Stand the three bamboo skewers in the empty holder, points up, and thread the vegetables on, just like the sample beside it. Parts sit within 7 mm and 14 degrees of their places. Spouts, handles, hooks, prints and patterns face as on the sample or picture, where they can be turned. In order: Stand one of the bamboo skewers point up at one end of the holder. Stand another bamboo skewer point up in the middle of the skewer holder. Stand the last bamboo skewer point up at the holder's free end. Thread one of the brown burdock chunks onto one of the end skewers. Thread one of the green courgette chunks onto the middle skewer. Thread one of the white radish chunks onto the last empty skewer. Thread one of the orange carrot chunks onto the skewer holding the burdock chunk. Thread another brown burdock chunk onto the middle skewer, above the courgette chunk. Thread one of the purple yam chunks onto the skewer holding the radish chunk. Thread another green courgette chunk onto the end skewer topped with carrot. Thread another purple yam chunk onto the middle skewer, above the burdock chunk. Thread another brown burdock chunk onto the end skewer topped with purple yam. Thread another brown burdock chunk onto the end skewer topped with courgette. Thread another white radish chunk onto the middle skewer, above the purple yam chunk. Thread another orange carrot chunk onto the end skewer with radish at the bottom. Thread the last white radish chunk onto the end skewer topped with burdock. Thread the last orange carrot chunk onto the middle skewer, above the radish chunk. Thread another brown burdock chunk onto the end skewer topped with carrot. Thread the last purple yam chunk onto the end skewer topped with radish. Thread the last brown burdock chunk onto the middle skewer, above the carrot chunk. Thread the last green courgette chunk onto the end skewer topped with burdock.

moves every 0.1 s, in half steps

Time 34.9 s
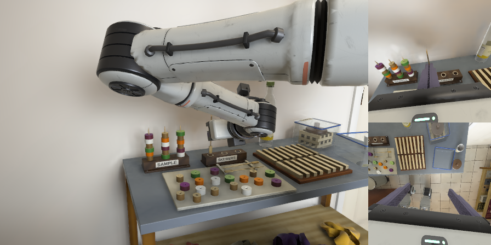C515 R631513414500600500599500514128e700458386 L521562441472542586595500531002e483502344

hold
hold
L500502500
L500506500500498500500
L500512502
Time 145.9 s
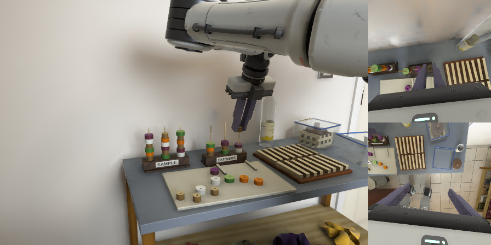C515 R631513413500600500599500514128e700458386 L543561451489593534595499532018e505489369

L498568492494500500500
L496556492492500498500
L496548492
L498536492494500500500
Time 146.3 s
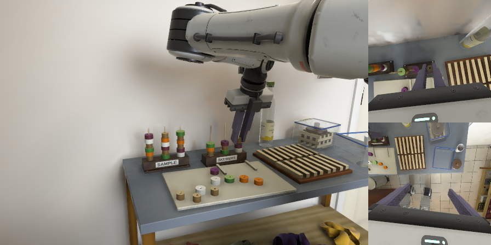C515 R631513413500600500599500514128e700458386 L543569451490594532595499532018e505493370

hold
hold
L498512496498500500500
L500502500500500498510
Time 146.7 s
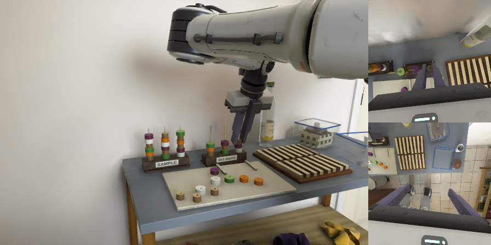C515 R631513413500600500599500514128e700458386 L543570450489594532595500532018e505494370

L500500500
L500500500
hold
hold
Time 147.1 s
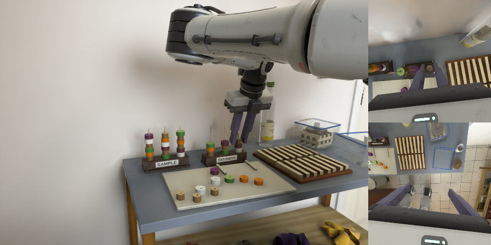C515 R631513414500600500599500514128e700458386 L543570450490594532595499532028e505494370

L504498490
L506498476
L504498462
L496500448e472486474
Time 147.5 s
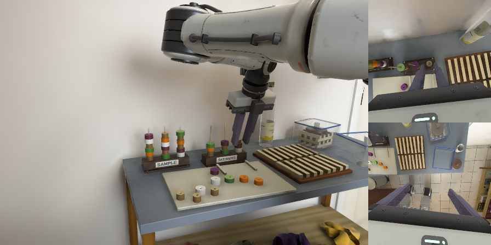C515 R631513414500600500599500514128e700458386 L544570446490594532595499532028e502493368

L474502434e456486456
L450504426e444498440
L436508420
L432508420
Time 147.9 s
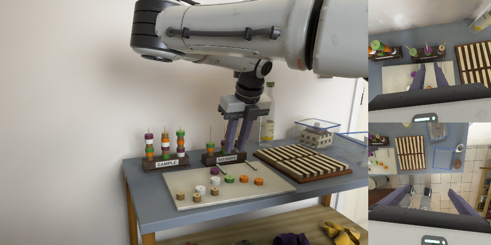C515 R631513414500600500599500514128e700457386 L534570430490594533595499532028e490492355

L432508420
L430506422498500502500
L430506422
L430508420
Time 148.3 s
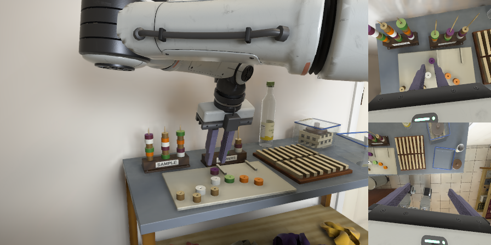C515 R631513414500600500599500514128e700457386 L519572413490594533595499532028e479494334

L430510420
L430508422
L436506428
L444506436
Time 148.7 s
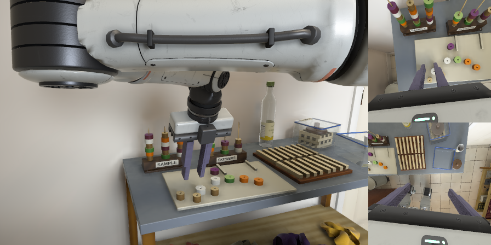C515 R631513413500600500599500514128e700457386 L504573397490594532595499532028e475497310

L460504454
L476502472
L490502488
L496502496
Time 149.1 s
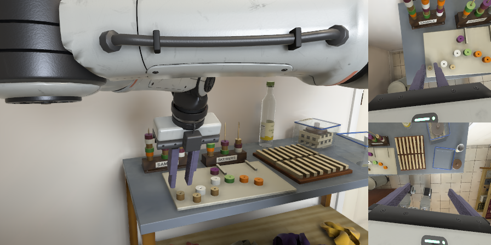C515 R631513414500600500599500514128e700457386 L498574390490594532595500532028e475497300

hold
hold
L500508500
L500516500500502500500
L500526502
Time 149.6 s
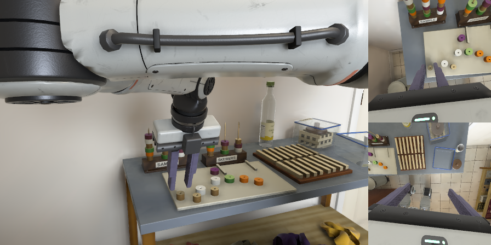C515 R631513414500600500599500514128e700457386 L498576389490594532595500531028e475497300

L500530502
L500526500502500502500
L500518498
hold
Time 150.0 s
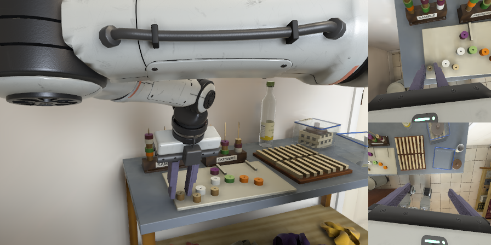C515 R631513414500600500599500514128e700457386 L498581390489594533595500531028e475498301

L500502500
hold
L500500500500500500486
hold
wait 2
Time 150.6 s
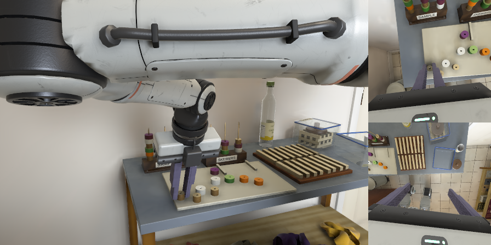C515 R631513414500600500599500514128e700457386 L498581390489594533595500531017e475498301

hold
hold
L500500500500500500496
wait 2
L500488500
L500476504
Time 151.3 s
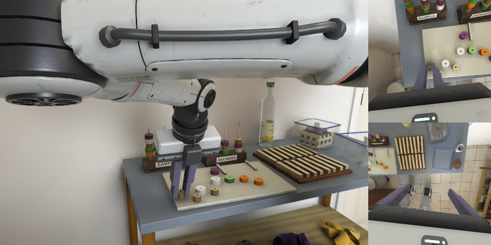C515 R631513414500600500599500514128e700457386 L498580390489594533595500531017e475498301

L506466514
L512460530
L522452556
L530448578
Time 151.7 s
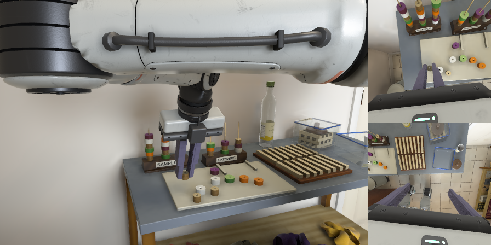C515 R631513413500600500599500514128e700457386 L501570398489594533595500531017e475497308

Re500500498 L534446588e506474600
L536446590
L534444590
L536448590
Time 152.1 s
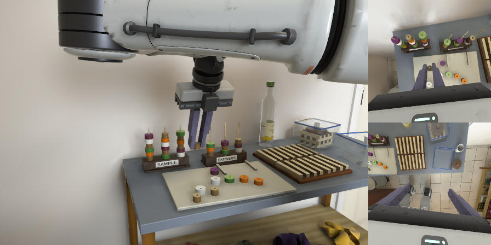C515 R631513414500600500599500514128e700457386 L509558418489594532595500531017e478491329

L536448592
L536450590
L534454586e544470580
L530462578502498500500
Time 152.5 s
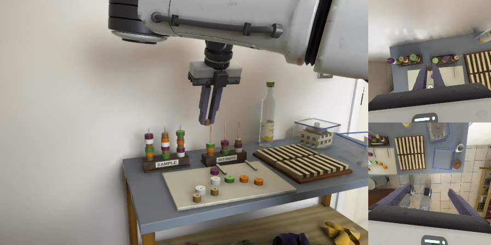C515 R631513414500600500599500514128e700457386 L517548437489594532595500531017e486485348

L522476558
L514492536
L506498518
L502500506
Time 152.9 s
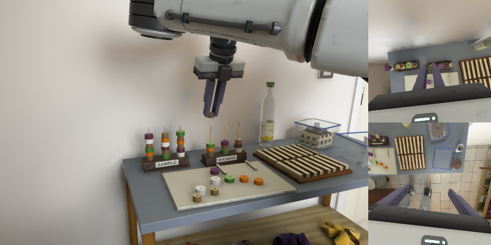C515 R631513414500600500599500514128e700457386 L520546444489594533595500532017e492483356

hold
hold
L500510500
L500520500
L500528500
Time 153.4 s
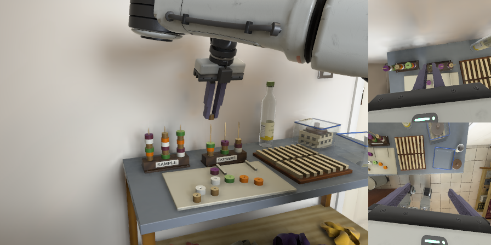C515 R631513414500600500599500514128e700457386 L520548444489594533595500532017e492484356

L500532500
L500538498
L500544496
L500562492
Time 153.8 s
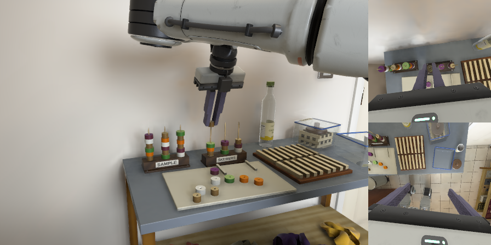C515 R631513413500600500599500514128e700457386 L520554444489593534595500532017e491487356

L498574492
L498568490494500498500e500516502
L498556490
L498546492494500500500
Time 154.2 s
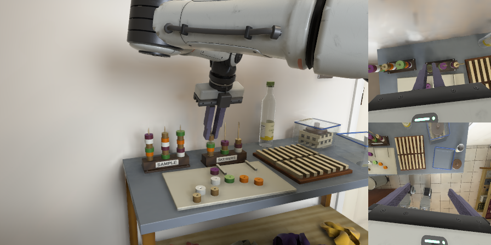C515 R631513413500600500599500514128e700457386 L520564443489594534595499532017e491490356

L496542490492500500500
hold
hold
hold
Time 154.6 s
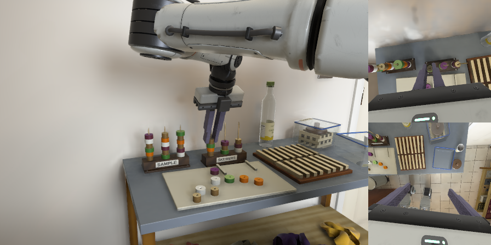C515 R631513413500600500599500514128e700457386 L520566443489594533595500532017e491491356

L498514496498500500500
L500502500498500500512
L500500500498500498500
hold
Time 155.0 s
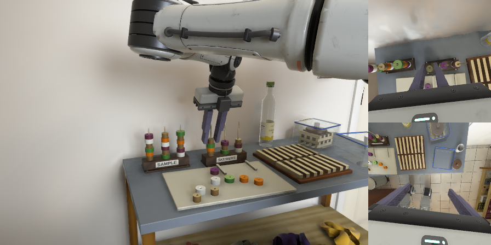C515 R631513414500600500599500514128e700457386 L520567443490594532595499532029e491491356

hold
hold
L502498492
L506498480
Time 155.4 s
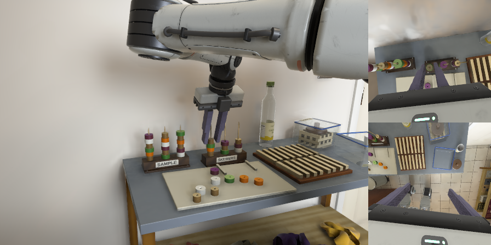C515 R631513414500600500599500514128e700457386 L521566442490594532595499532029e491491356

L508498462
L508502448500498500506
L496508430500492500500
L482514418500486500500
